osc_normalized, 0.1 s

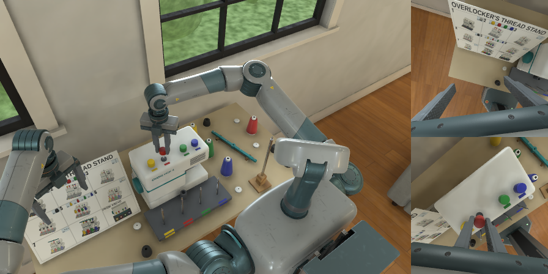R 581 107 314, 0 0 -100, -70 -71 0, 28. L 482 480 398, 0 0 -100, 41 -91 0, 128. Base. Camera -146 424 1204, 56 -40 -72, -56 -83 3

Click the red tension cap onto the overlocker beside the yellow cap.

[0.005, -0.001, -0.044, 0.000, 0.000, 0.000, 1.00, 0.000, 0.000, 0.000, 0.000, 0.000, 0.000, -1.00, 0.000, 0.000, 0.000]
